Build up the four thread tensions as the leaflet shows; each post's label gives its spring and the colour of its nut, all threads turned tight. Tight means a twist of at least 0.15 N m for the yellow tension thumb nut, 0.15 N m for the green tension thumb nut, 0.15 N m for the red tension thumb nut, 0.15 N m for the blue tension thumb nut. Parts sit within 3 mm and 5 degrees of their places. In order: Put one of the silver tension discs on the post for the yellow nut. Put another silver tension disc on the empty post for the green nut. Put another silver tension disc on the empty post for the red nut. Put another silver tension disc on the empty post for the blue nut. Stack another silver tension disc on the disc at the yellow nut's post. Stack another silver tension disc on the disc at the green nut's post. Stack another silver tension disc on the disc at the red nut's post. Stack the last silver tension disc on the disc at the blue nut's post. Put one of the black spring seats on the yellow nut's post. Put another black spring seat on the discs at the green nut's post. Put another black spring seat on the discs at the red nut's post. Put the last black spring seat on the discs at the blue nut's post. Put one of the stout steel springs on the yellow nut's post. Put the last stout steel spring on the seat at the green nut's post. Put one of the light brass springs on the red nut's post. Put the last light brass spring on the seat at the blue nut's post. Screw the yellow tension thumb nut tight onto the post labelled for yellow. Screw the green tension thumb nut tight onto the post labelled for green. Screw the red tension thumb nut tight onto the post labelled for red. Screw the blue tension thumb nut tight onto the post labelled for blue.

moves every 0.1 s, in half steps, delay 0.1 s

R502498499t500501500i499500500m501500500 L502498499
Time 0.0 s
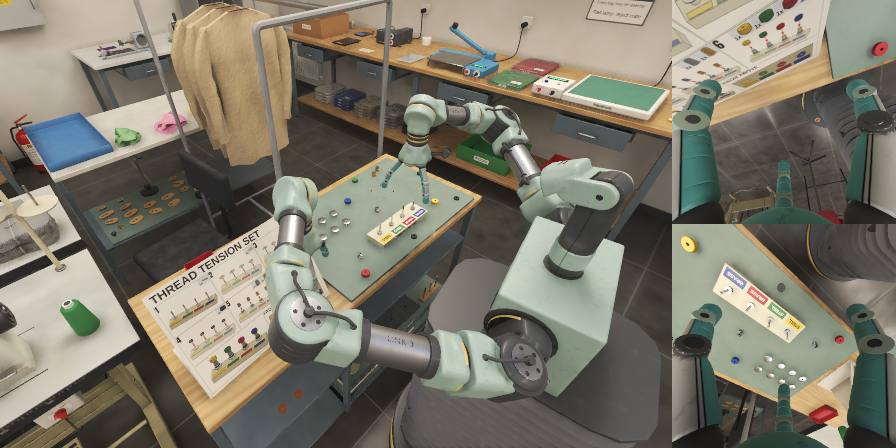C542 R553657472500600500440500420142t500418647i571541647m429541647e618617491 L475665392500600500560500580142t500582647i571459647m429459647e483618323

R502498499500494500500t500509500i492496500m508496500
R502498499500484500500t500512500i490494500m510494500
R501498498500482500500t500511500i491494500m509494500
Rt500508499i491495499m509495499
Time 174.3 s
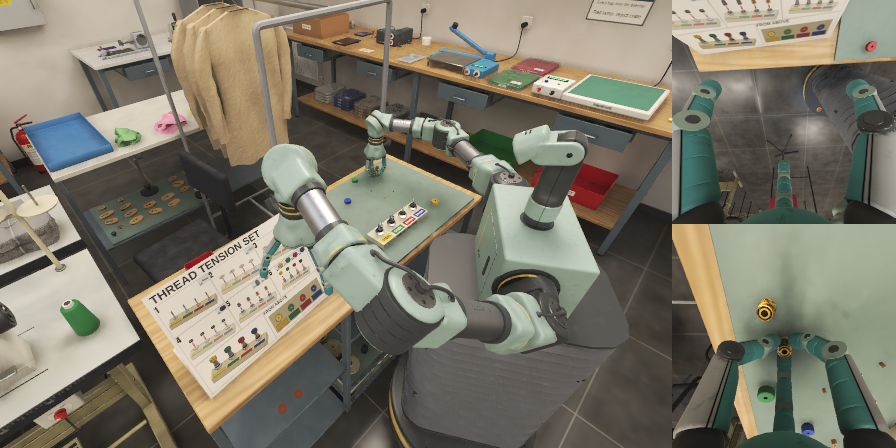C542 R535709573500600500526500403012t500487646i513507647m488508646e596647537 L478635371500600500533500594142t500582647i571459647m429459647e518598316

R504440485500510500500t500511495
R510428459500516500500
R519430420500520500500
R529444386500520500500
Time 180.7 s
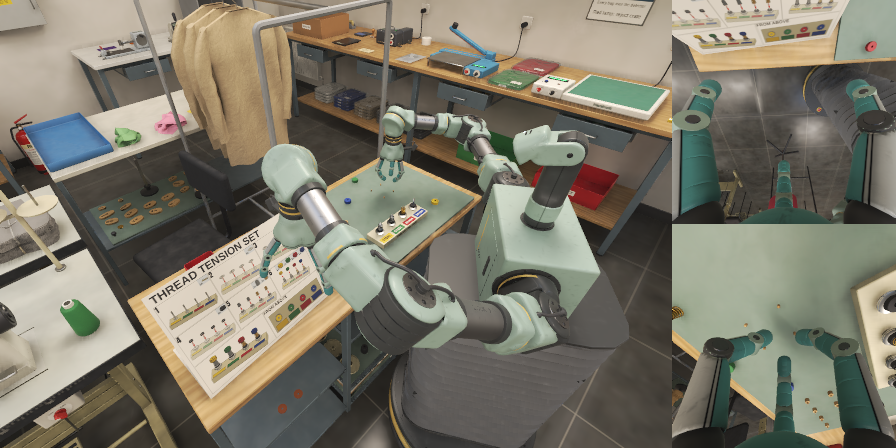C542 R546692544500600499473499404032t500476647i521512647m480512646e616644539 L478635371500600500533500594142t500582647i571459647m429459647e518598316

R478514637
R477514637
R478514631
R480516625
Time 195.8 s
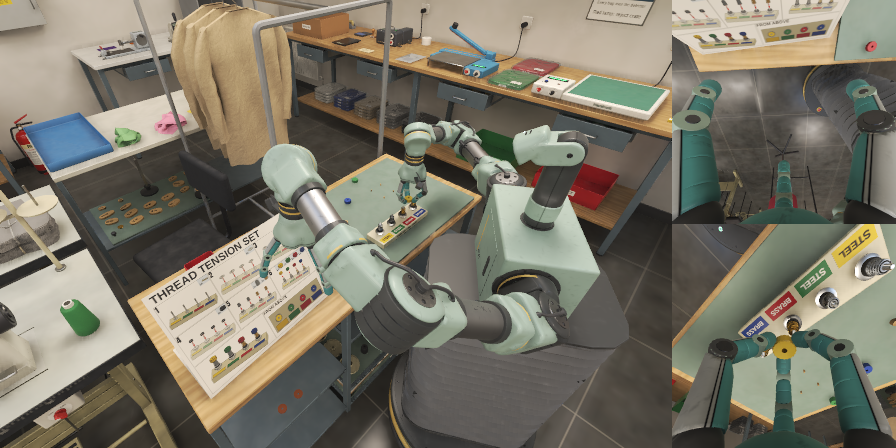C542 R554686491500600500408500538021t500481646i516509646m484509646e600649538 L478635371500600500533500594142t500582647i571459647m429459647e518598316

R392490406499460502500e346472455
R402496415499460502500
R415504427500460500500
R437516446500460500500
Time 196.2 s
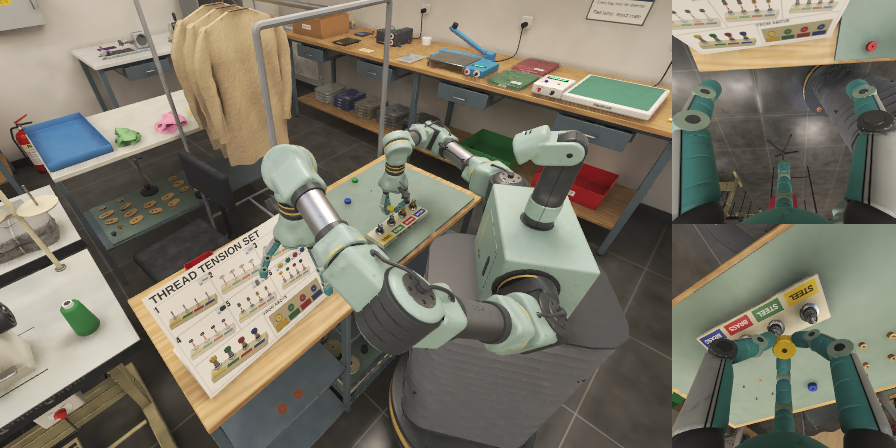C542 R537685476500600500401500517021t500481646i516509646m484509646e577645530 L478635371500600500533500594142t500582647i571459647m429459647e518597316

R462524466499460502500e457496477
R482524482499466502500e484494491
R496516493499478502500e498494499
R501506498
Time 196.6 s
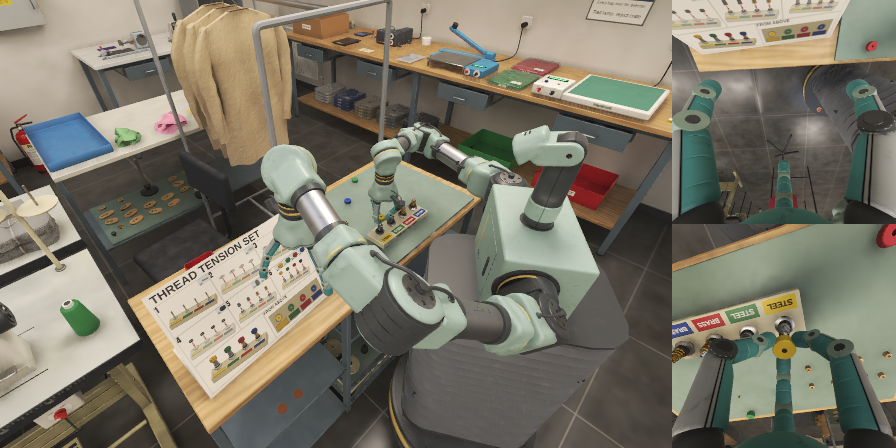C542 R532689472500600500400500497021t500481646i516509646m484509646e572644528 L478635371500600500533500594142t500582647i571459647m429459647e518598316

hold
hold
hold
R502498499
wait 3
R502498501
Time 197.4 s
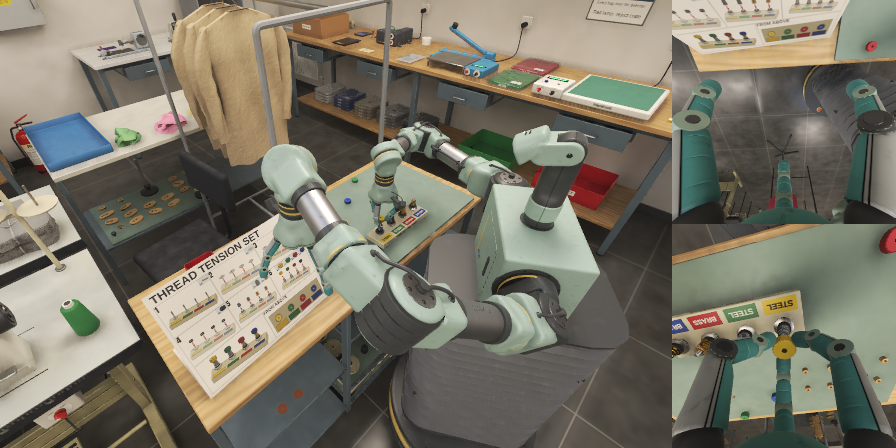C542 R532690472500600500400500496021t500481646i516509646m484509646e572644528 L478635371500600500533500594142t500582647i571459647m429459647e518597316

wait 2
R502500499
R502504499
R502506499
R501506498
R501504498
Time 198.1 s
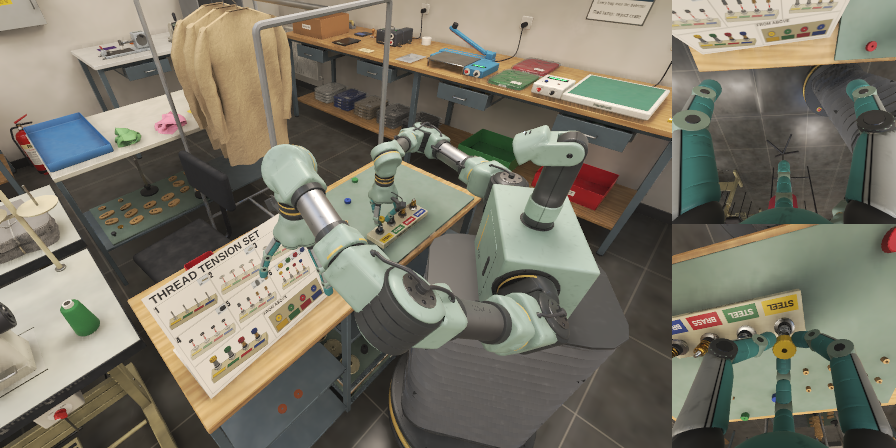C542 R532691472500600500400500496021t500481646i516509646m484509646e573645528 L478635371500600500533500594142t500582647i571459647m429459647e518597316

R501504498
R502504499
R502504499
R502504499
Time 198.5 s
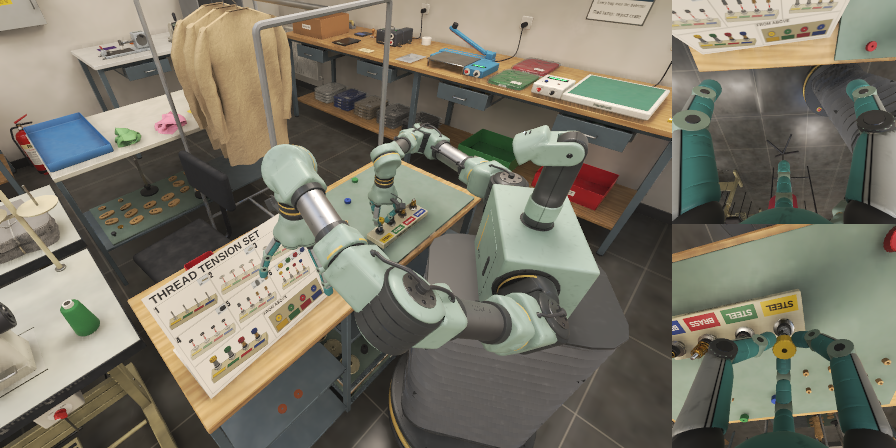C542 R532692472500600500400500496021t500481646i516509646m484509646e573645528 L478635371500600500533500594142t500582647i571459647m429459647e518597316

R502504499
hold
hold
R502500499500546500500
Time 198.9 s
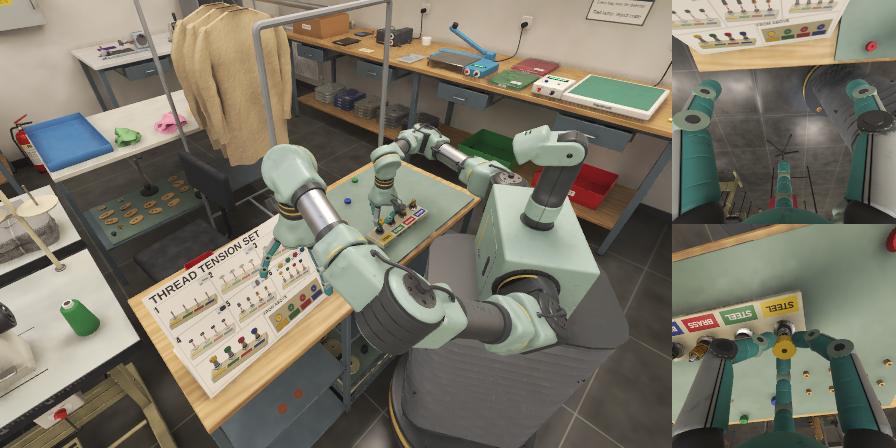C542 R532692472500600500400500496021t500481646i516509646m483509646e573646528 L478635371500600500533500594142t500582647i571459647m429459647e518597316

R502500499500592500500i488493494m513493494
R501500498500630500500e491536495
R501500498500644500500
R501500498500648500500
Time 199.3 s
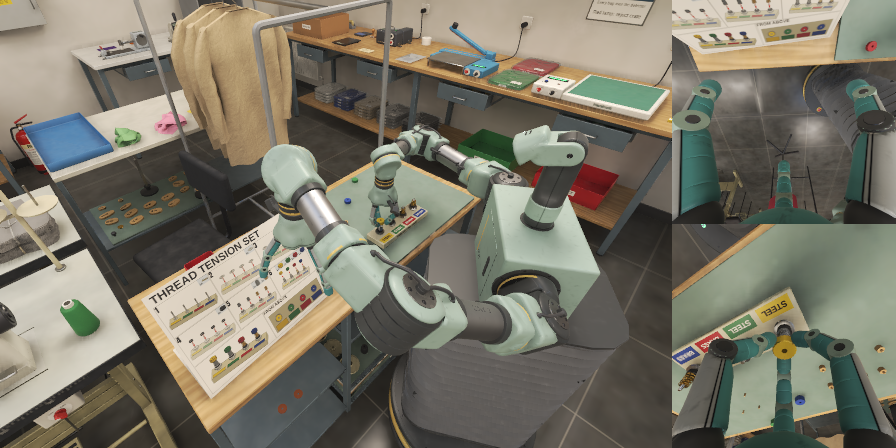C542 R532692472500600500409500542021t500482645i517508646m484510646e572650528 L478635370500600500533500594142t500582647i571459647m429459647e518597316

R502500499500648500500
R502500499500648500500t500509496i487495494m511492494
R502500499500650500500e495522496
R502500499500650500500e498512499
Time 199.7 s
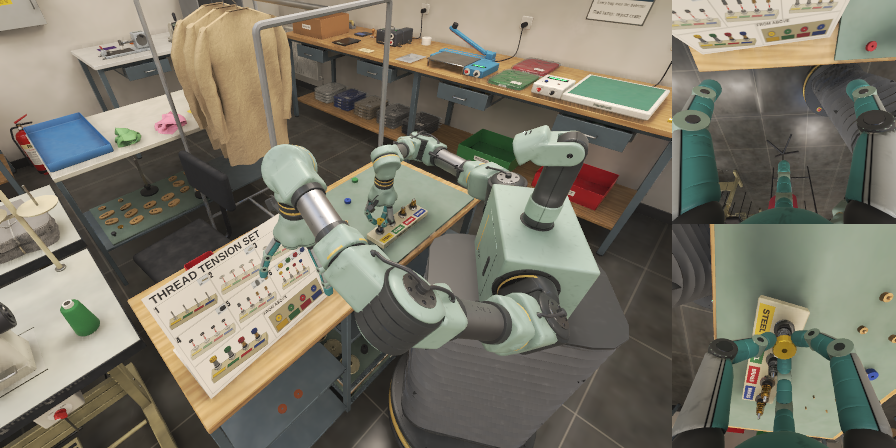C542 R532692472500600500468500595021t500481645i517508646m484510646e571654527 L478635370500600500533500594142t500582647i571459647m429459647e518598316

R502500499500650500500e497504497
R502500499500650500500e501502502
R502500499500650500500e501500502
R502500499500648500500
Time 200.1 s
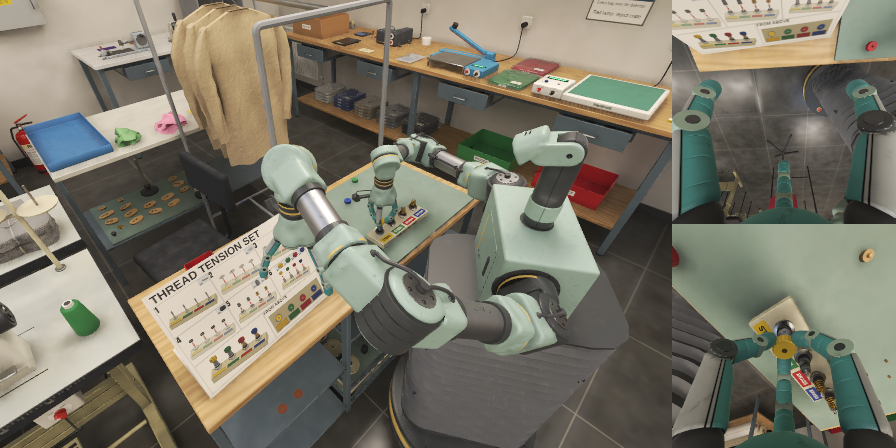C542 R532693472500600500549500587021t500481645i517508646m484509646e571654527 L478635371500600500533500594142t500582647i571459647m429459647e518598316

R502500499500648500500e497504497
R502500499500648500500e497502497
R504500499500648500500i487496494
R504500499500648500500e500506500
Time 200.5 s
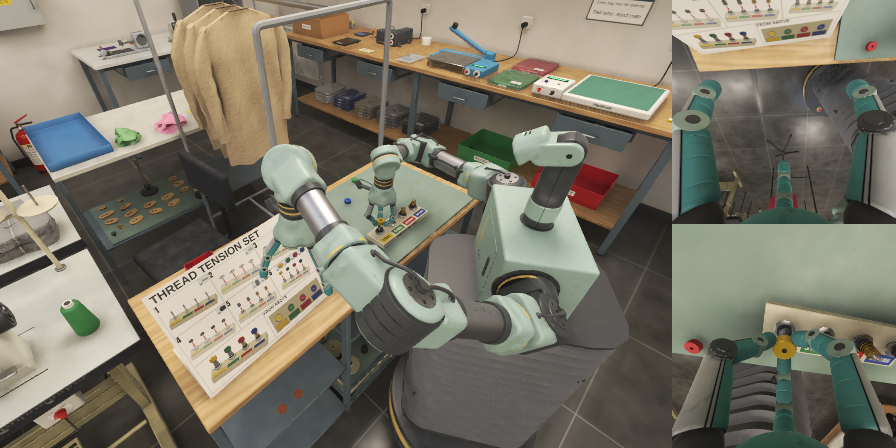C542 R532693472500600500597500523021t500481645i517508646m484509646e571655527 L478635371500600500533500594142t500582647i571459647m429459647e518597316

R503500497500648500500e498504499
R503500497500648500500e498498499
R503500497500648500500e498500499
R503500497500648500500e498502499
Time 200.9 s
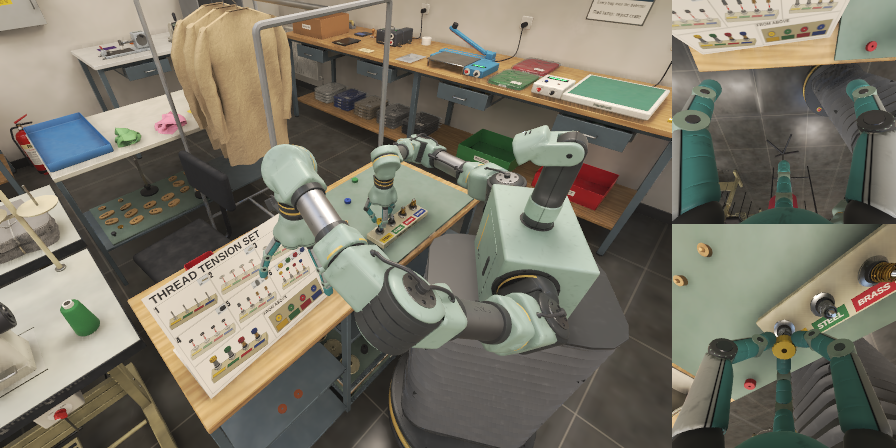C542 R532693472500600500583500444021t500481646i517508646m484509646e571655527 L478635371500600500533500594142t500582647i571459647m429459647e518598316

R503500497500648500500e498502499
R503500497500648500500e498502499
R503500497498648499500e500506500
R502500499498648499500e499504498
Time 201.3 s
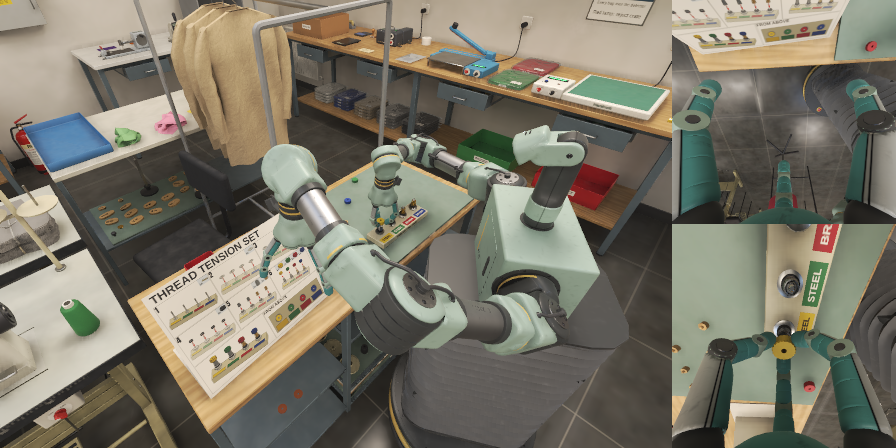C542 R532693472500600500515500401021t500481646i516508646m484509646e571655527 L478635371500600500533500594142t500582647i571459647m429459647e518598316

R502500499498650499500e499504498
R502500499500650500500
R501500496500642500500
R501500496500602500500
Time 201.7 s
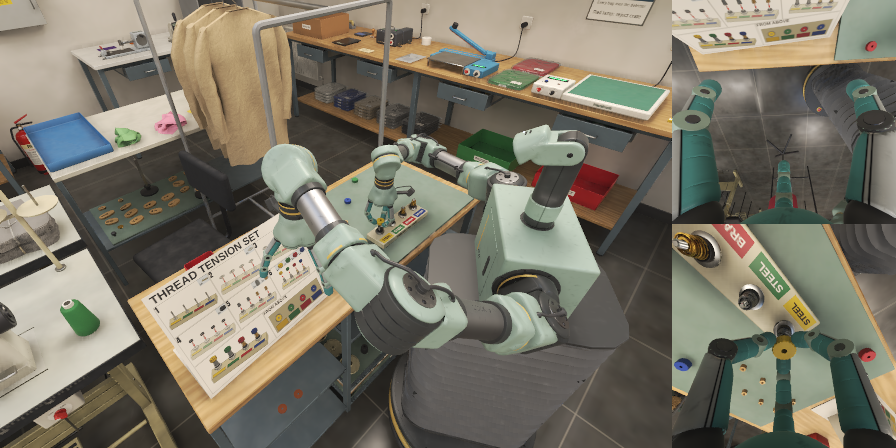C542 R532693472500600500438500422021t500481645i516509646m483509646e570656526 L478635371500600500533500594142t500582647i571459647m429459647e518597316

R501500498500558500500
hold
hold
hold
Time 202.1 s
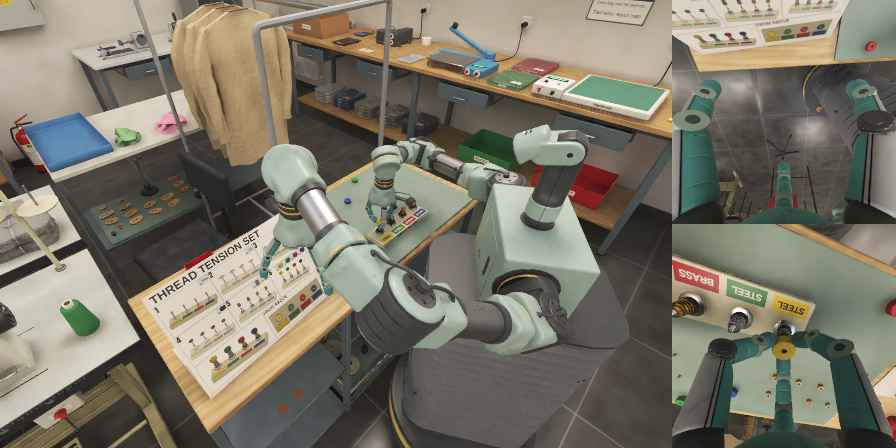C542 R532693472500600500415500448021t500481645i516509646m483509646e570658526 L478635371500600500533500594142t500582647i571459647m429459647e518597316

hold
R502500499500496500500t500505498i494498497m506496497
R502500499500484500500t500499500i499500500m501500500
R501500498500448500500t500498500i501501500m499501500
R501500498500408500500t500497500i502501500m498501500
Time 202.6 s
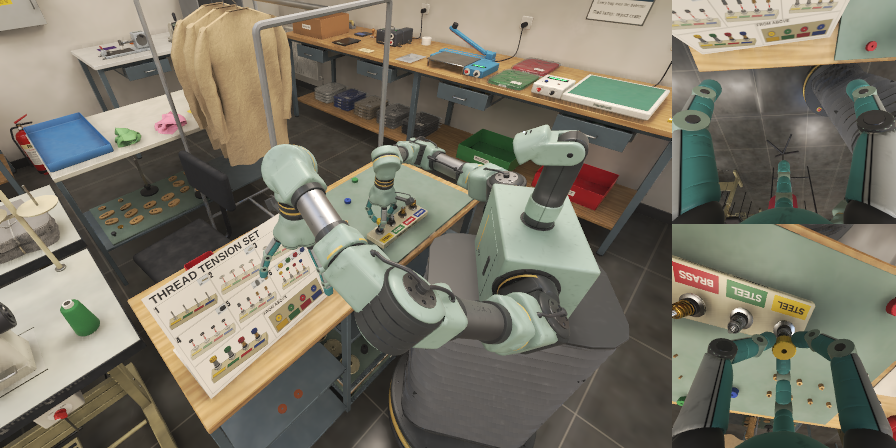C542 R532693472500600500417500445023t500480646i517509646m482509646e570657526 L478635371500600500533500594142t500582647i571459647m429459647e518597316

R502498499500376500500t500497500i504502500m497502500
R502496499500362500500i503501500
R502496499500358500500i503501500m498502500
R502498499500358500500t500498500i502501500
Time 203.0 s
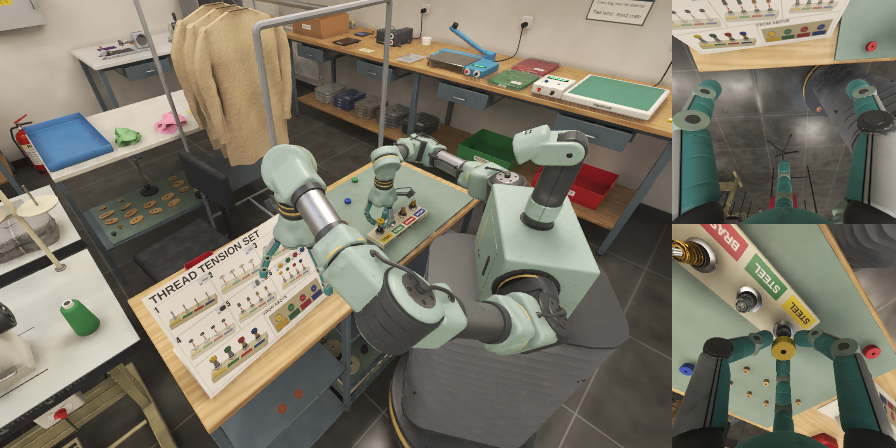C542 R532693472500600500468500405030t500477646i520511646m479511646e571652527 L478635371500600500533500594142t500582647i571459647m429459647e518597316

R502498501500358500500m499502500
R502498501500358500500t500498501i502501501
R501496498500358500500i501501501m499501500
R501496498500358500500
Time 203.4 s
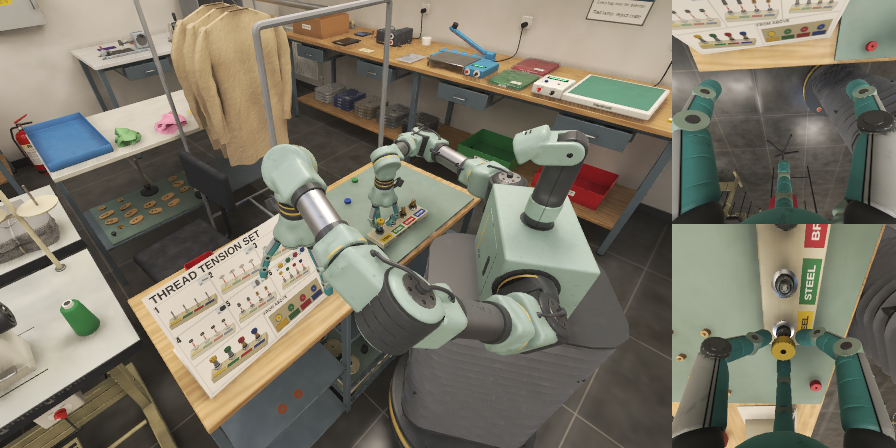C542 R532693472500600500545500411034t500475646i522512646m478513646e572647528 L478635371500600500533500594142t500582647i571459647m429459647e518597316

R501496498500358500500
R502498499500358500500
R502498499500358500500
R502498499500358500500
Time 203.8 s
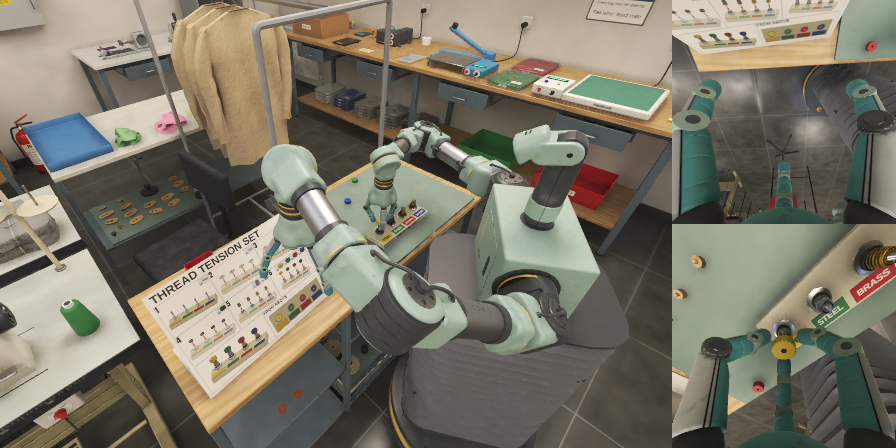C542 R532693472500600500595500470035t500474647i522513647m478513646e573642528 L478635371500600500533500594142t500582647i571459647m429459647e518597316

R502498499500356500500
R502496499499356502500
R502496499500358500500
R502498501500358500500
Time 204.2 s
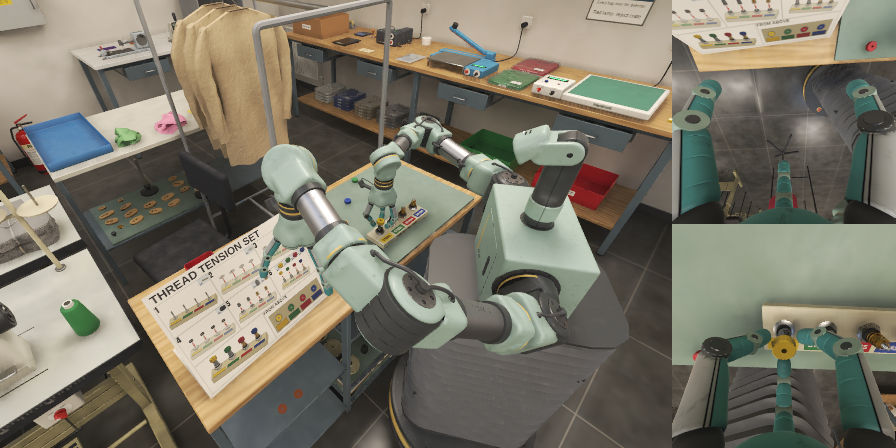C542 R532693472500600500588500547035t500474647i522513647m478513646e574638528 L478635371500600500533500594142t500582647i571459647m429459647e518597316

R502498501500358500500
R500498500500358500500
R502498499500358500500
R502496499500358500500
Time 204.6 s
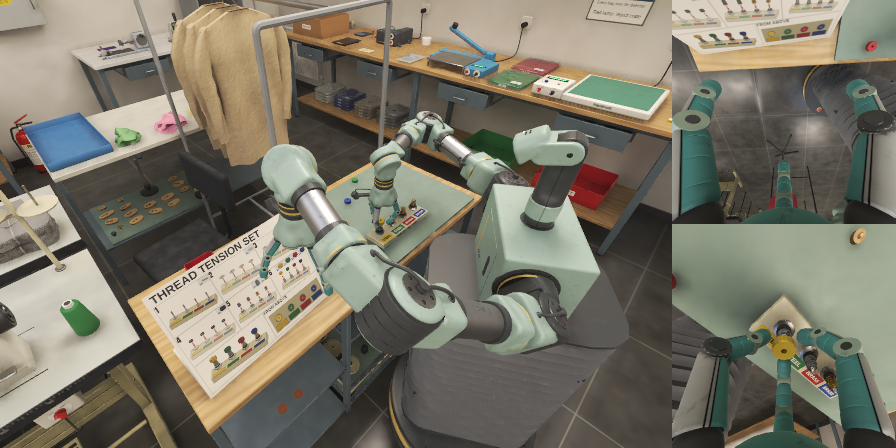C542 R532693472500600500528500596035t500474647i522513647m478513646e574634528 L478635371500600500533500594142t500582647i571459647m429459647e518597316

R502498499500356500500
R501496498500356500500
R501498498500358500500
R501496498500358500500
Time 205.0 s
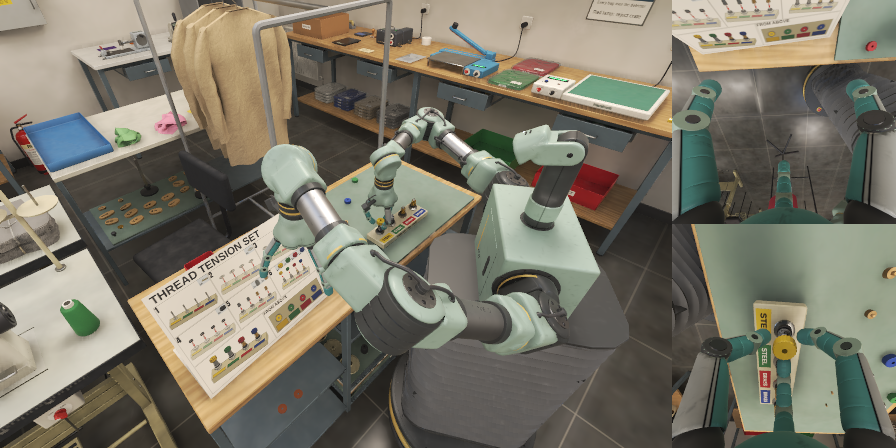C542 R532693472500600500451500587035t500474647i522513647m478513646e575630528 L478635371500600500533500594142t500582647i571459647m429459647e518597316

R502498499500358500500
R502498499500364500500t500504500i496498500m503498500
R502498499500404500500t500505500i495498500m504498500
R502498499500458500500t500505500i495497500m504498500
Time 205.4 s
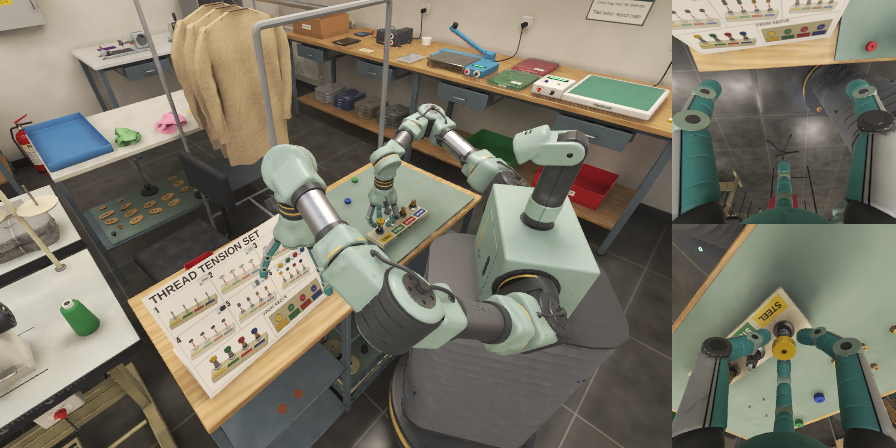C542 R532693472500600500404500528032t500476647i521512647m479512646e575628527 L478635371500600500533500594142t500582647i571459647m429459647e518597316

R501498498500530500500t500505500i496498500m504498500
R502498499500588500500t500501500i499499500m501500500
R502498501500626500500t500504498i494497497m505497498
R502498501500642500500t500507497i490495495m509494496
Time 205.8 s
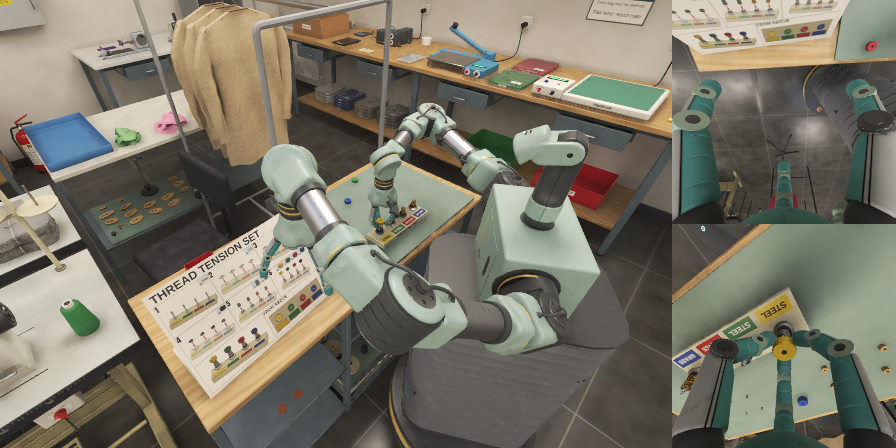C542 R532693472500600500409500542025t500480647i518509647m482511647e575629527 L478635371500600500533500594142t500582647i571459647m429459647e518597316

R502498501500646500500t500510495i486493492m512492493
R502496499500648500500i485493493m512492494
R502496499500648500500
R502496499500648500500
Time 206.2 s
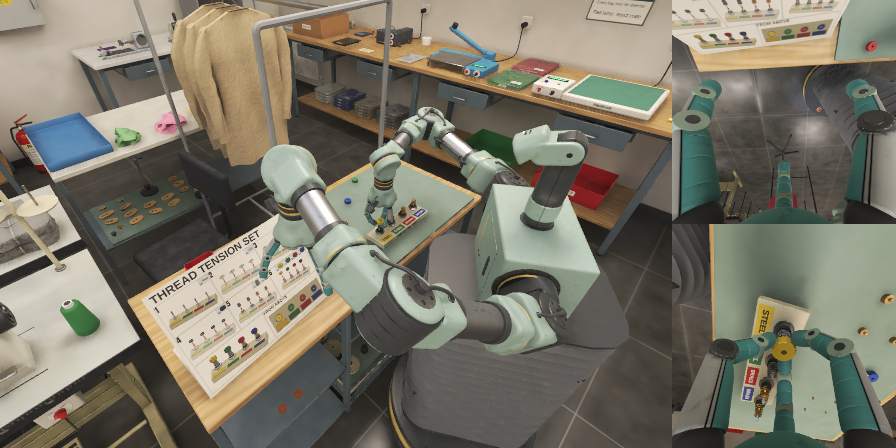C542 R532693472500600500468500595021t500482646i517508646m484510646e575633528 L478635371500600500533500594142t500582647i571459647m429459647e518597316

R504496499500648500500i486494493
R504496499500648500500
R504496499500648500500
R505496497500648500500
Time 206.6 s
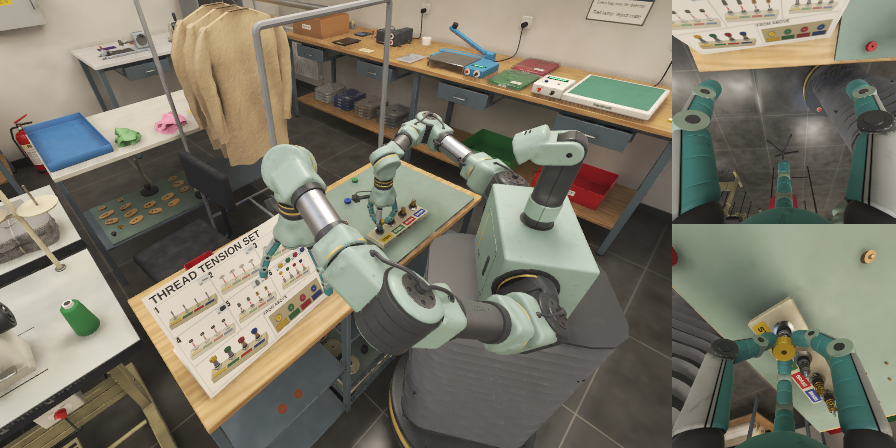C542 R532693472500600500548500588021t500482646i517508646m484510646e574637528 L478635371500600500533500594142t500582647i571459647m429459647e518597316

R503496497500648500500e494516498
R503496497500648500500
R503496497500648500500
R503496497500648500500i485496493
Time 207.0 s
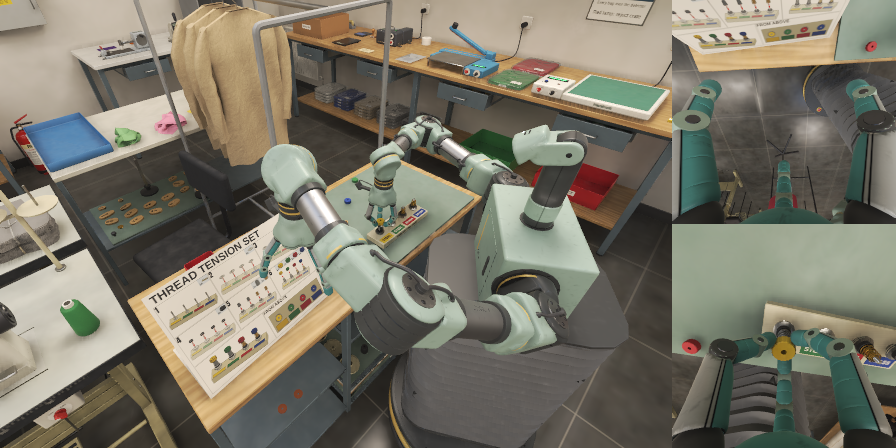C542 R532693472500600500597500524021t500482646i517508646m484510646e574640528 L478635371500600500533500594142t500582647i571459647m429459647e518598316

R503496497500648500500
R503496497500648500500
R503496497500648500500
R501496496500648500500
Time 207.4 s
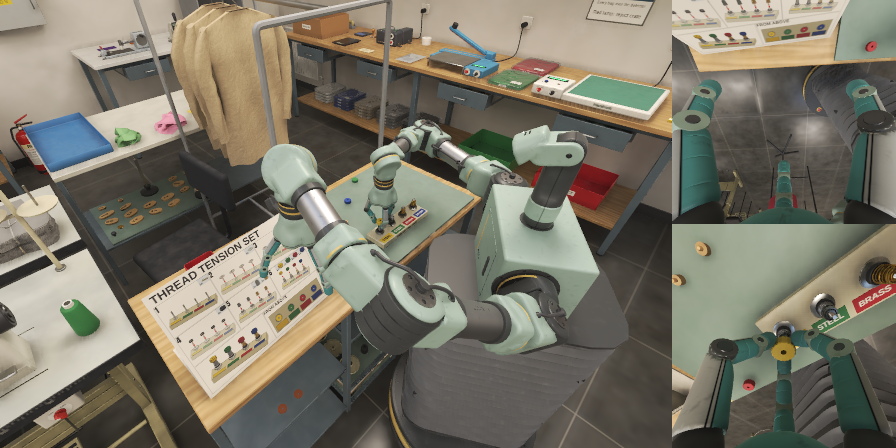C542 R532693473500600500583500445021t500481646i517508646m483510646e573644528 L478635371500600500533500594142t500582647i571459647m429459647e518597316

R501496496500648500500
R501496496500648500500
R501496498500648500500
R501496498500648500500
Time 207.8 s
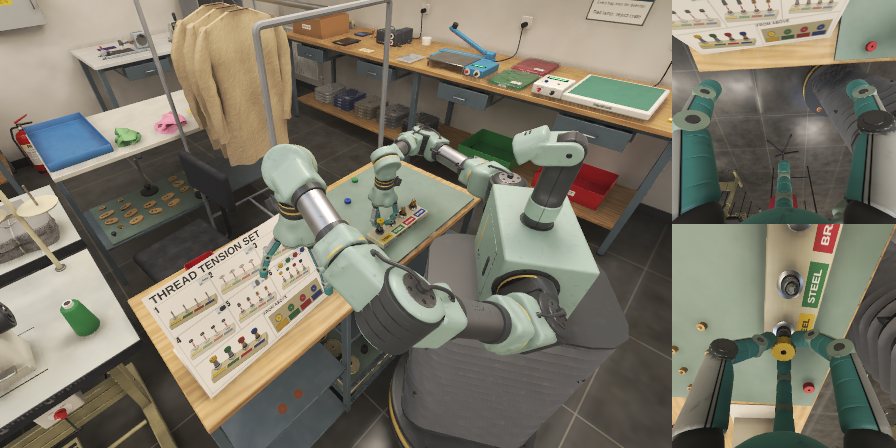C542 R532693472500600500516500401021t500482646i517508646m483510646e572649528 L478635371500600500533500594142t500582647i571459647m429459647e518598316

R501496498500648500500
R501496498500648500500
R501496498500648500500
R501496498500640500500
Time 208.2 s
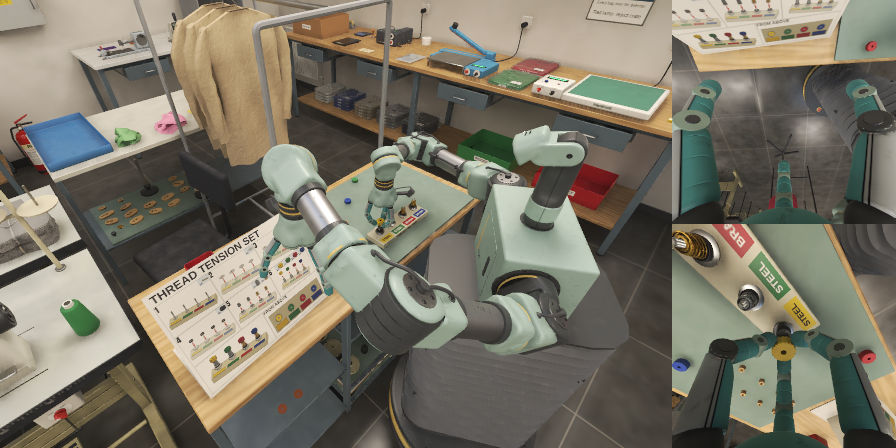C542 R532693472500600500438500421021t500482646i517508646m483510646e571655527 L478635371500600500533500594142t500582647i571459647m429459647e518598316

R502496499500602500500
R502496499500558500500
Rt500506498i491497496m508496496
hold
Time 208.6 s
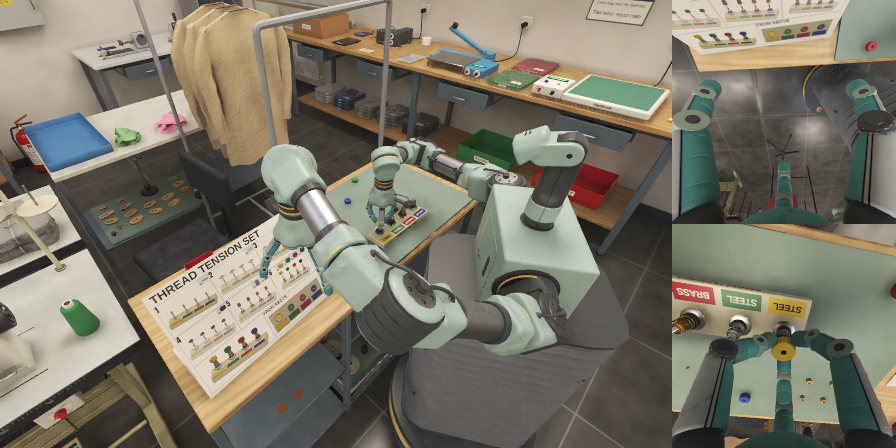C542 R532693472500600500406500465021t500482646i517508646m483510646e570658526 L478635371500600500533500594142t500582647i571459647m429459647e518598316

hold
hold
R502496501500496500500t500503499i495498498m504497498
R502496501500486500500t500499500i500499500m500499500
R502496501500448500500t500498500i501501500m499501500
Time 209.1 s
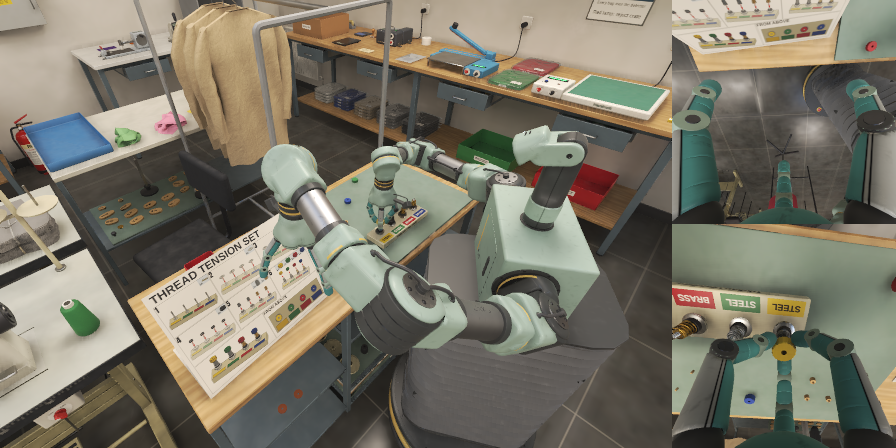C542 R532693472500600500406500465023t500481646i517509646m483510646e570658526 L478635371500600500533500594142t500582647i571459647m429459647e518598316

R502496499500406500500t500497500i502501500m498502500
R501496498500372500500t500496500i503502500m497502500
R501498498500358500500i503502500m497502500
R501498498500354500500t500497500i503502500
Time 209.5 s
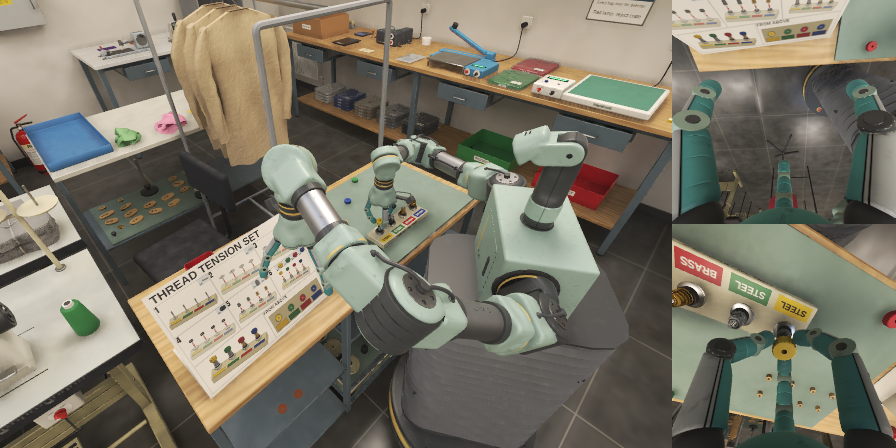C542 R532693472500600500435500424029t500477646i520510647m480512646e571653527 L478635371500600500533500594142t500582647i571459647m429459647e518598316

R502498499500354500500t500498500i502502500
R502496499500354500500t500498500m499500500
R502498499500352500500m499500500
R502498499500352500500
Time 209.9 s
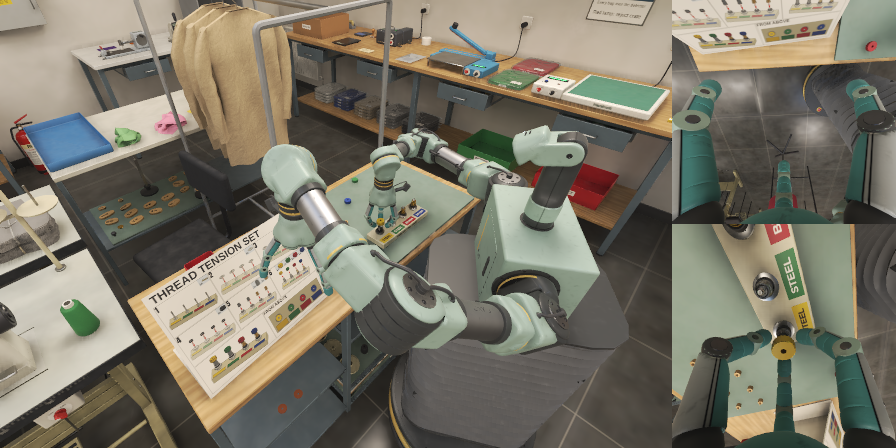C542 R532693472500600500511500401034t500475646i522512647m479513646e572648528 L478635371500600500533500594142t500582647i571459647m429459647e518598316

R502498499500352500500
R502496499500354500500i500501500
R502496499500354500500
R502496499500354500500
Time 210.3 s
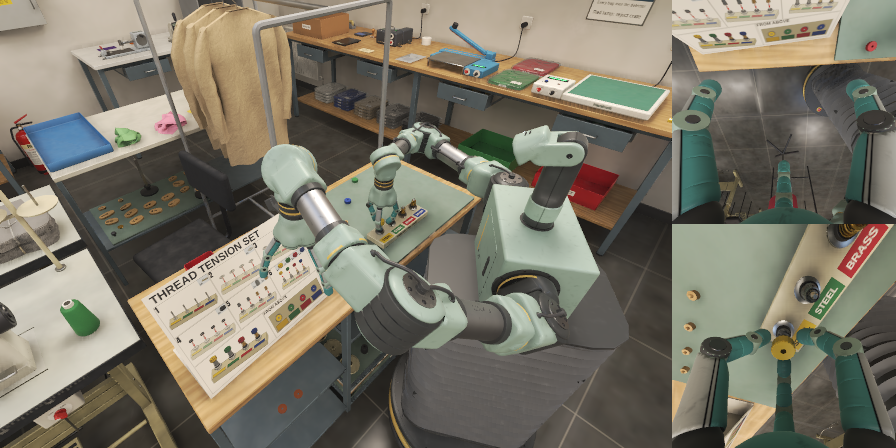C542 R532693472500600500580500441035t500474646i522513647m478513646e573643528 L478635371500600500533500594142t500582647i571459647m429459647e518598316

R501498498500352500500
R501498498500352500500
R502498499500352500500
R502496501500354500500
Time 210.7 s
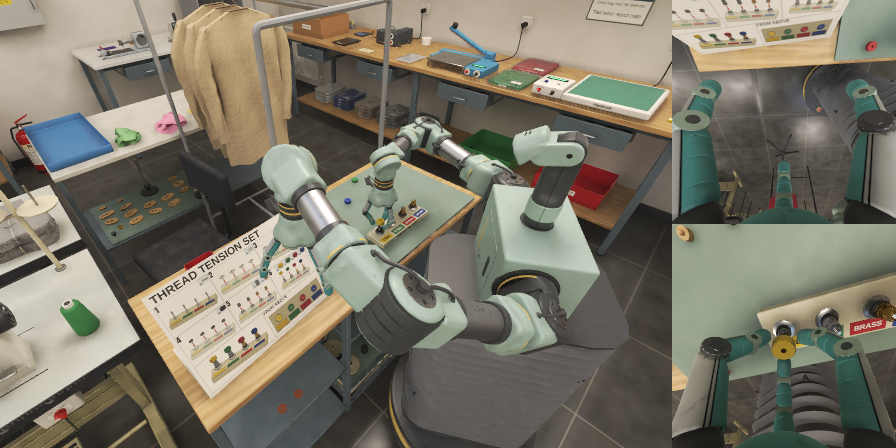C542 R532693472500600500598500519035t500474646i522513647m478513646e574638528 L478635371500600500533500594142t500582647i571459647m429459647e518598316

R502496501500354500500
R502498501500354500500
R502498499500352500500
R501498498500352500500
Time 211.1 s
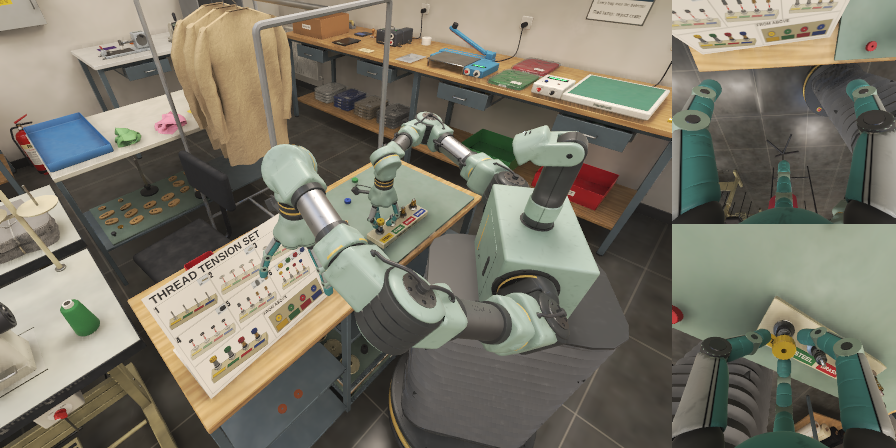C542 R532693472500600500554500584035t500474646i522513647m478513646e574634528 L478635371500600500533500594142t500582647i571459647m429459647e518598316

R502498499500352500500
R501496498500352500500
R502498499500352500500
R502496499500354500500
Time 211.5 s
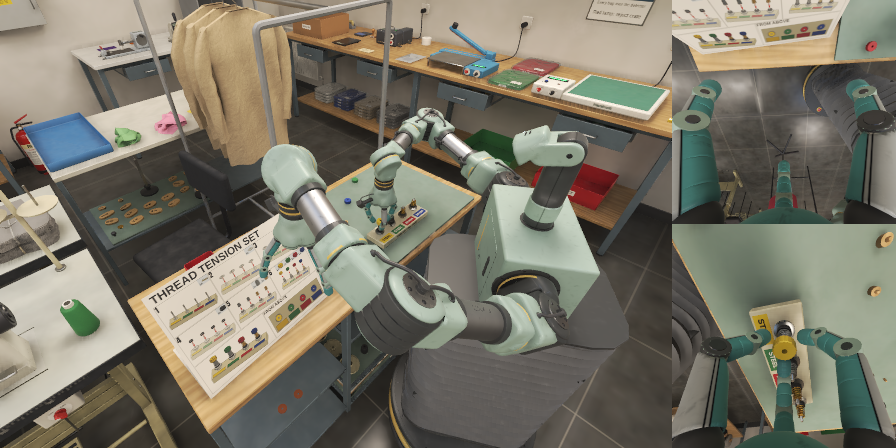C542 R532693472500600500474500597035t500474646i522513647m478513646e575631528 L478635371500600500533500594142t500582647i571459647m429459647e518598316

R502498499500354500500
R502498499500354500500
R501498498500360500500t500504500i496498500m503498500
R501498498500400500500i496497500m504498500
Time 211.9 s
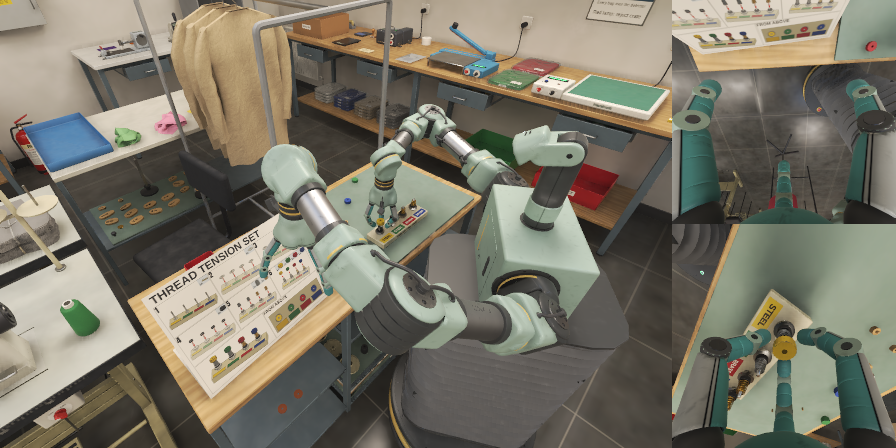C542 R532693472500600500412500547035t500474646i522513647m478513646e575628527 L478635371500600500533500594142t500582647i571459647m429459647e518598316

R501496498500454500500t500504500i496497500m504498500
R502496499500528500500t500504500i496497500m504498500
R502496499500588500500t500501500i498499499m501499500
R502498501500626500500t500504498i494497497m506496497
